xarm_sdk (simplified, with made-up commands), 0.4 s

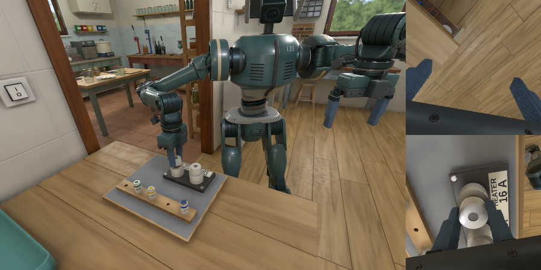R 361 -395 88, 0 0 -100, -89 46 0, 35. L 472 88 259, 0 0 -100, 0 100 0, 110. Base. Camera 900 -312 478, -88 2 -48, 5 100 -4
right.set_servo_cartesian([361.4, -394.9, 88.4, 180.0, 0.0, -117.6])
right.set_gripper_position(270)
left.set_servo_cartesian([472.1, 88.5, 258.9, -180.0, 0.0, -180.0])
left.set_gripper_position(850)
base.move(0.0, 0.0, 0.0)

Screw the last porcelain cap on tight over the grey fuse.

right.set_servo_cartesian([361.9, -396.0, 88.3, 179.7, -0.4, -133.8])
right.set_gripper_position(0)
left.set_servo_cartesian([472.4, 88.4, 258.6, -180.0, 0.0, -180.0])
